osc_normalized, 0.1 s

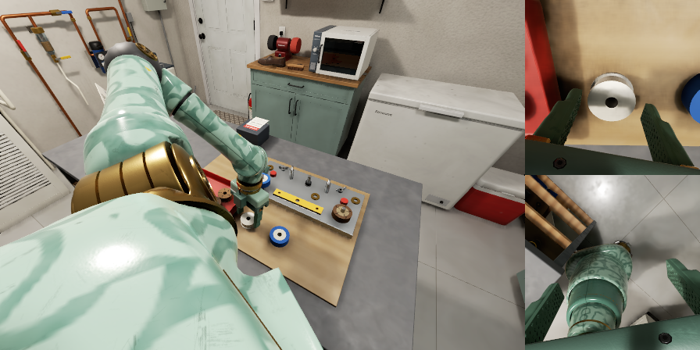R 374 -172 163, 0 0 -100, 0 -100 0, 110. L 218 445 44, -9 -4 -100, 34 -94 1, 64. Base. Head 64 42. Camera 85 75 575, 32 66 -68, 90 -44 0

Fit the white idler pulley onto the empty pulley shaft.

[0.000, 0.000, 0.000, 0.000, 0.000, 0.000, -1.00, 0.002, 0.003, -0.034, 0.000, 0.000, 0.000, -0.17, 0.000, 0.000, 0.000, 0.000, 0.000]
